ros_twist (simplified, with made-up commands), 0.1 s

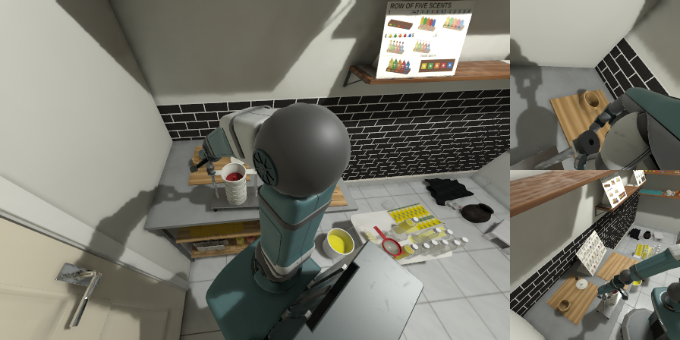R 484 -31 1064, 0 0 -100, 99 -11 0, 22, tips 14 21 124, 17 71 126, 7 45 69. Base. Head -39 49. Camera 0 123 1598, 51 -42 -75, -63 -77 0

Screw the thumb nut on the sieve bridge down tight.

twist: {linear: {x: 0.000, y: 0.000, z: 0.000}, angular: {x: 0.00, y: 0.00, z: 0.00}}
gripper: {position: 0.013}
thumb: {thumb_x: -0.051, thumb_y: 0.041, thumb_z: 0.000}
index: {index_x: 0.047, index_y: -0.042, index_z: 0.000}
middle: {middle_x: 0.000, middle_y: 0.000, middle_z: 0.000}
cmd_vel: {linear: {x: 0.000, y: 0.000}, angular: {z: 0.00}}
head: {pan: 0.00, tilt: 0.00}
